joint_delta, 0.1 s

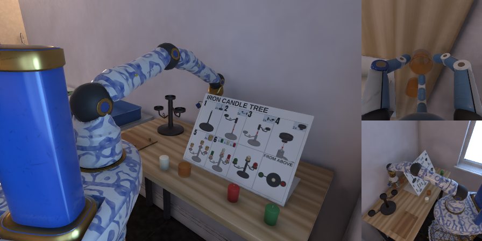R joints 27 66 -18 55 19 61 10, 575 -373 45, 0 0 -100, 59 -80 -1, 55, tips 0 -35 147, 31 18 146, -31 18 146. Torso joints 584. Base. Camera -481 -322 511, 92 10 -37, 11 -99 1

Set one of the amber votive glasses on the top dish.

R500508502500501491500492t500505500i496498500m504498500
